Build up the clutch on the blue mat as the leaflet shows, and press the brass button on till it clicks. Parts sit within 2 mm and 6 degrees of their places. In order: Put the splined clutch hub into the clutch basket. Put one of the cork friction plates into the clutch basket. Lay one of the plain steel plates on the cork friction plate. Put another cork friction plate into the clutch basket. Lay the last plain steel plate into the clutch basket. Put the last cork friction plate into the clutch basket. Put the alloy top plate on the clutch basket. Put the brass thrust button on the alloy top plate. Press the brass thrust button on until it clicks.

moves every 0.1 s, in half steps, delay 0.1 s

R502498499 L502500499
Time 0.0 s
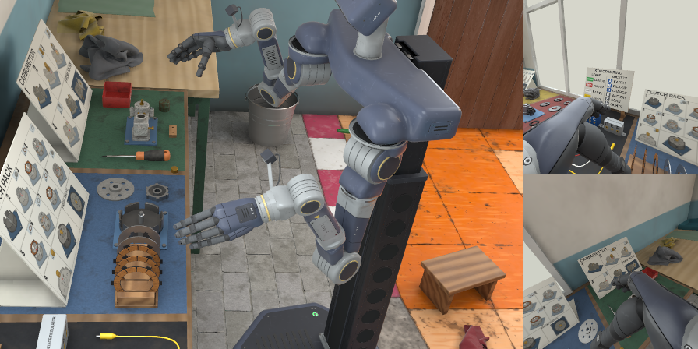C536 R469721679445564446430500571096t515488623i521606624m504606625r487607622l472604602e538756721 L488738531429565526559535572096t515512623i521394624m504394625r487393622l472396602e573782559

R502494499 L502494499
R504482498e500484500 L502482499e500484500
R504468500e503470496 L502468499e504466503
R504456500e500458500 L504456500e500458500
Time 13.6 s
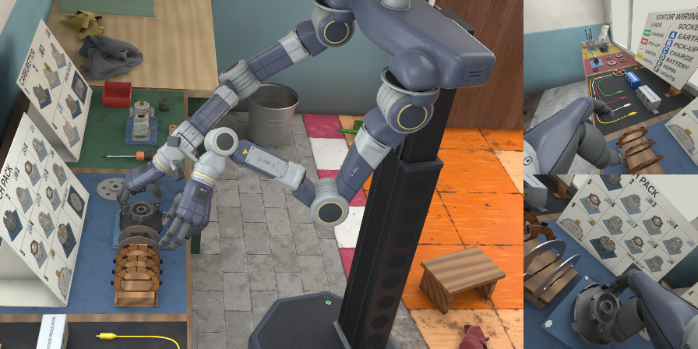C536 R448788602500600500401500484054t515511625i523580625m506579625r490543556l478541551e508730679 L470758545450587496491500600059t515490624i524417625m506416625r490460566l478461559e564750574

R502508499
R503508501
R503508501
R503506501
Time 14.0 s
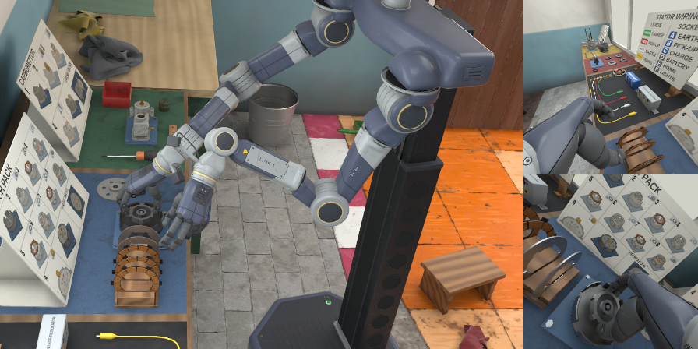C536 R448791602500600500401500484054t515511625i523580625m506579625r490543556l478541551e508731678 L470757545450587496491500600059t515490624i524417625m506416625r490460566l478461559e564750574

R503506501
R503508501
R503508501
R503508501
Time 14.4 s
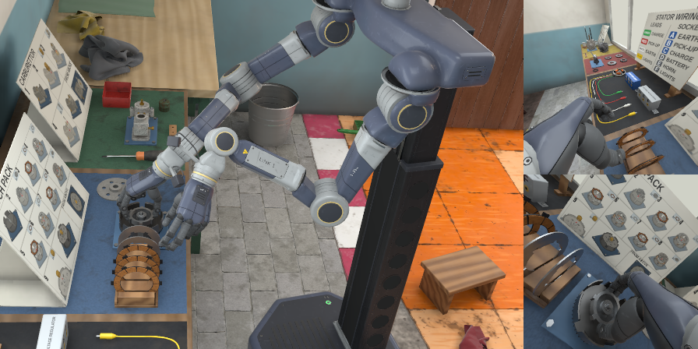C536 R448793602500600500401500484054t515511625i523580625m506579625r490543556l478541551e509731678 L470757545450587496491500600059t515490624i524417625m506416625r490460566l478461559e564750574

R503508501
R503506501
R503506501
R501508502
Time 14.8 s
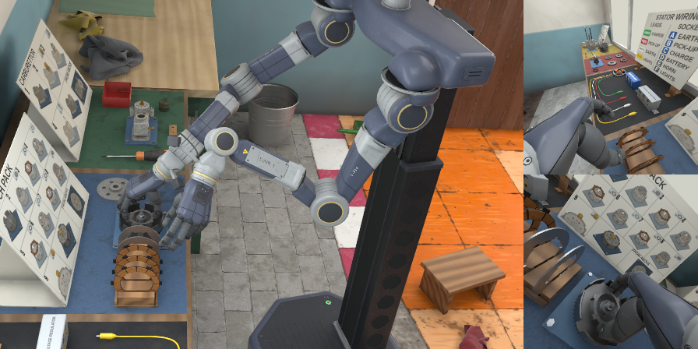C536 R448795602500600500401500484054t515511625i523580625m506579625r490543556l478541551e509732677 L471757545450587496491500600059t515490624i524417625m506416625r490460566l478461559e564750574

hold
hold
Rt501517498i500491499m500493498
R500502500t500506500i500497500m500498500
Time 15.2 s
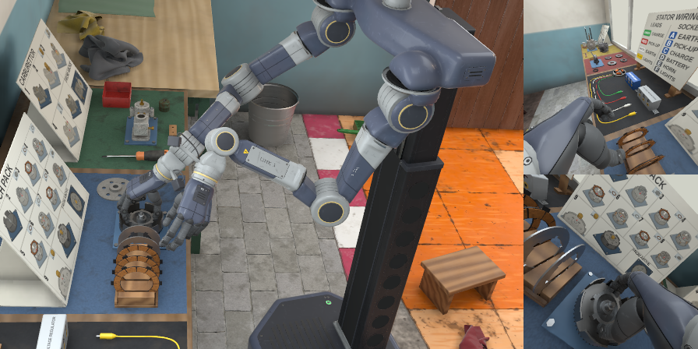C536 R448795602499600500401499484053t515511625i523580625m506578625r490543556l478541551e510732677 L471757545450587496491500600059t515490624i524417625m506416625r490460566l478461559e564750574

Rt500499500i500501500m500501500
R501500502t500498500i500502500m500503500
Rt500497500i500503500m500504500
R500498500t500498500
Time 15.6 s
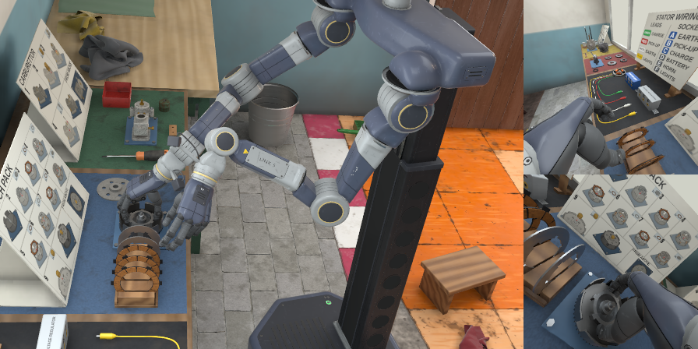C536 R448795602499600500401499484057t515509625i523582625m506579626r490543556l478541551e510732677 L471757545450587496491500600059t515490624i524417625m506416625r490460566l478461559e564750574

R500492500
R500480500t500501500i500501500m500504499
R501466502t500501500m500504499
R501458502m500504500r500499502l500499501e486484507
